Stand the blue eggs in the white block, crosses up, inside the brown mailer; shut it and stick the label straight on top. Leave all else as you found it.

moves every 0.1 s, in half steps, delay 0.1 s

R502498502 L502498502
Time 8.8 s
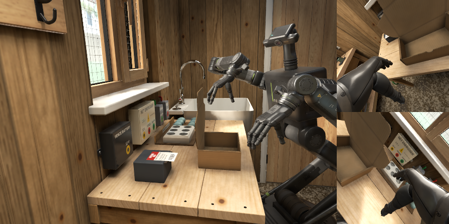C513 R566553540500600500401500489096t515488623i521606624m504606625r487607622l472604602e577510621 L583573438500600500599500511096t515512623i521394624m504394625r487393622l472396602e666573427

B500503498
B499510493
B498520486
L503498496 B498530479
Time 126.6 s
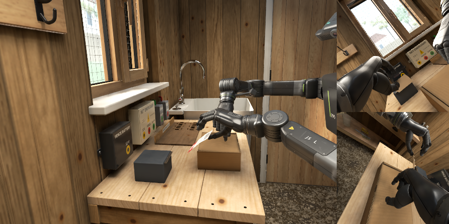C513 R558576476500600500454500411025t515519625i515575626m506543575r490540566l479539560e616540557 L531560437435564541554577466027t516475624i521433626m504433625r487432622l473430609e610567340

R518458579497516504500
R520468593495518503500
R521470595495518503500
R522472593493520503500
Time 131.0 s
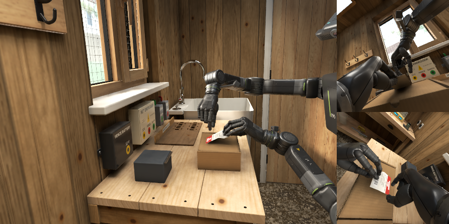C513 R543570486500600500455500411016t515525624i516569625m506543574r490540566l478539560e613538553 L557573475414533538539592507000t514461624i521451625m504448626r487453622l472451610e625613388

R494520464500476500500 L506510499494500477500
R496524467500478500500 L506508499495500481500
R498528479500488502500 L504504499498500489500
R501532492
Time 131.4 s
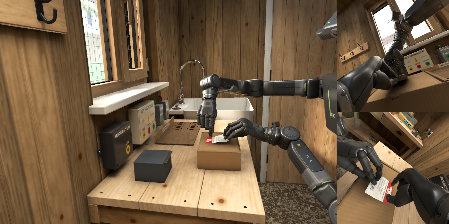C513 R542575479500600500470500405016t515525624i516569625m506543574r490540566l478539560e609540546 L558576475420547536552585504000t514461624i521451625m504448626r487453622l472451610e626613391

R502530500500500500500
R502524502
R502512500
Ri499500500
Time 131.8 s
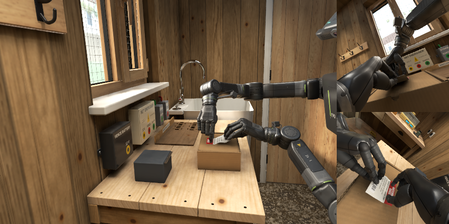C513 R542580478500600500470500405017t515524624i516569625m506543574r490540566l478539560e609543545 L558576475420548536553585504000t514461624i521451625m504448626r487453622l472451610e626613391

hold
Ri499501500
Lt502490497i500503499
R502510502500500500500i499501501 Lt501497499i500501500m500501500
Lt500501500i500499500m500499500r500499500
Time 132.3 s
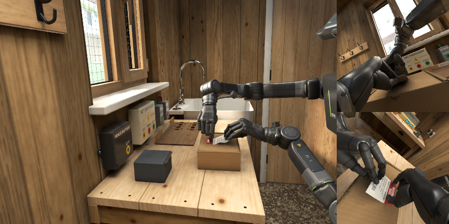C513 R542580478500600500470500405017t515524624i515569625m506543574r490540566l478539560e609543545 L558576475420548536553585504000t514461625i521451625m504448626r487453622l472451610e626613391

Lt500501500i500499501m500498500r500498500l500498500
Lt500502500i500498501m500498500r500497500l500497500
Lt500502500i500497501m500497500r500497500l500496500
Lt500506500i500493501m500494500r500493500l500493500
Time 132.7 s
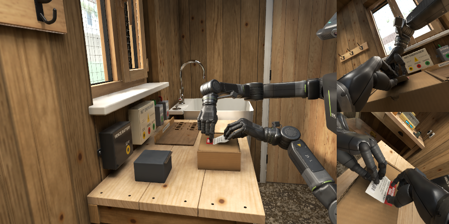C513 R542580478499600499471499404017t515524624i515568626m506543574r490540566l478539560e609544545 L558576475420548536553585504000t514463625i521450625m504446626r487451622l472450609e626613391

Rt501501500i500502500 Lt501510499i500486501m500491499r500487500l500486500
Ri499503500 Lt501510499i500492499m500493500l500489500
Lt502507499i500492499r500493500l500493500
Li500497499l500497500
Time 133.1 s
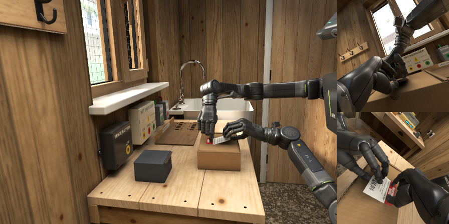C513 R542580478499600499471499404017t515524624i515569625m506543575r490540566l478539560e609544545 L558576475420548536553585504019t513473624i521440627m504438625r487439622l472437610e626613391

hold
Lt503500500
hold
Rt500501500 Lt503498501
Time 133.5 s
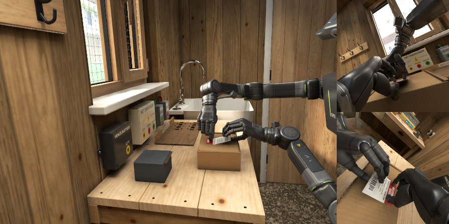C513 R542580478499600500471499404017t515524624i515569625m506543575r490540566l478539560e609544545 L558576475420548536552585504024t514476624i521437626m504437626r487437622l472434610e625613391

Ri500502500
Lt503498501
Lt503501500i500497500m500497500r500497500l500497500
L504498501t502503500i500496500m500496500r500496500l500496500
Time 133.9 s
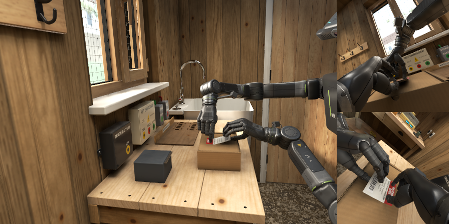C513 R542580478499600500470500404017t515524624i515570625m506543575r490540566l478539560e609544545 L558576475420548536552585504021t515473624i521437626m504437626r487437622l472434610e626613391

Rt500502500i500499500 L508498499t502504500
Rt500506499i501495499m500500498r500500498l501500499 L514498499m500498500e500502498
Rt500511498i501490498m500500497r500500497l501500497 L517498495t499499500
Rt500512498i501490498m500500497r500500497 L520498493t498497500
